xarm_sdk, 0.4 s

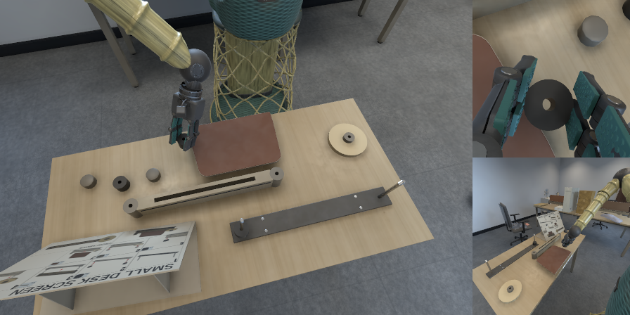R 622 -304 839, 46 -30 -83, -53 -85 1, 40. Base. Camera 1043 -153 1507, -46 2 -89, 7 100 -1
arm.set_servo_cartesian([622.2, -303.6, 838.7, 179.4, -33.5, -31.7])
arm.set_gripper_position(301)
base.move(0.0, 0.0, 0.0)

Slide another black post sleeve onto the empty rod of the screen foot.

arm.set_servo_cartesian([652.3, -217.8, 856.5, 178.1, -33.0, -22.8])
arm.set_gripper_position(242)
base.move(0.1, 0.0, 0.0)
